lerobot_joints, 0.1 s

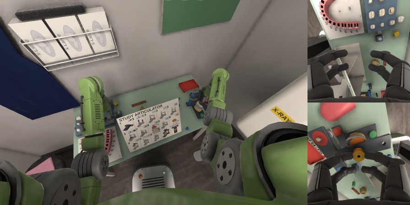R joints 29 29 29 37 46 -119 -158, 567 -441 959, 2 10 -99, -98 18 0, 21, tips 18 -18 132, 18 19 132, -18 13 130, -18 -13 130. L joints 3 -27 88 53 117 151 -63, 463 219 1066, 0 0 -100, 100 4 0, 49, tips 18 32 130, 18 -32 131, -18 -32 130, -18 32 131. Torso joints 841. Base. Head -7 56. Camera 105 -10 1676, 56 -7 -83, -12 -99 0
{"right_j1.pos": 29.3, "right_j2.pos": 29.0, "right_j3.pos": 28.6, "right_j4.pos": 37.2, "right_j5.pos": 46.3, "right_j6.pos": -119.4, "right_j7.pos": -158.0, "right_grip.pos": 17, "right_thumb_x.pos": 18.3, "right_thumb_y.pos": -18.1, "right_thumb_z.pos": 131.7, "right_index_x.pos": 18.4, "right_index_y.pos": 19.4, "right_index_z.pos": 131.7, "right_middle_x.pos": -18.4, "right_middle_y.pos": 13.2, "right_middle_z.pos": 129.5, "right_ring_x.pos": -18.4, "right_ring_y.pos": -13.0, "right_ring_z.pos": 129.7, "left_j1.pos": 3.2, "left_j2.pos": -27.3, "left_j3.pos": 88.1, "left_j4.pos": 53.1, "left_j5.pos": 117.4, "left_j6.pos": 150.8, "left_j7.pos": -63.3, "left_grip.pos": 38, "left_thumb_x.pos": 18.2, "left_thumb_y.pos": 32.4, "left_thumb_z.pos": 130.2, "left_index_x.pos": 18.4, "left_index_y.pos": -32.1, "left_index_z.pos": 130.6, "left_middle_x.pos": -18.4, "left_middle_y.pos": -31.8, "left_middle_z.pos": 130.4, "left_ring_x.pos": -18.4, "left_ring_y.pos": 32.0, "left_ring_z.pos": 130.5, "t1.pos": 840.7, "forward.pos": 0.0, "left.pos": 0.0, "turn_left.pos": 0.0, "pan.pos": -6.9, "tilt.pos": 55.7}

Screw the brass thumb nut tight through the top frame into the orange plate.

{"right_j1.pos": 29.2, "right_j2.pos": 29.1, "right_j3.pos": 28.6, "right_j4.pos": 37.2, "right_j5.pos": 46.3, "right_j6.pos": -119.4, "right_j7.pos": -158.0, "right_grip.pos": 5, "right_thumb_x.pos": 18.3, "right_thumb_y.pos": -9.1, "right_thumb_z.pos": 126.7, "right_index_x.pos": 18.4, "right_index_y.pos": 5.4, "right_index_z.pos": 124.7, "right_middle_x.pos": -18.4, "right_middle_y.pos": 6.2, "right_middle_z.pos": 125.5, "right_ring_x.pos": -18.4, "right_ring_y.pos": -6.0, "right_ring_z.pos": 125.7, "left_j1.pos": 3.2, "left_j2.pos": -27.2, "left_j3.pos": 88.1, "left_j4.pos": 53.1, "left_j5.pos": 117.4, "left_j6.pos": 150.7, "left_j7.pos": -63.3, "left_grip.pos": 38, "left_thumb_x.pos": 18.2, "left_thumb_y.pos": 32.4, "left_thumb_z.pos": 130.2, "left_index_x.pos": 18.4, "left_index_y.pos": -32.2, "left_index_z.pos": 130.5, "left_middle_x.pos": -18.4, "left_middle_y.pos": -31.8, "left_middle_z.pos": 130.3, "left_ring_x.pos": -18.4, "left_ring_y.pos": 31.7, "left_ring_z.pos": 130.4, "t1.pos": 840.7, "forward.pos": 0.1, "left.pos": 0.0, "turn_left.pos": 0.0, "pan.pos": -6.8, "tilt.pos": 55.7}
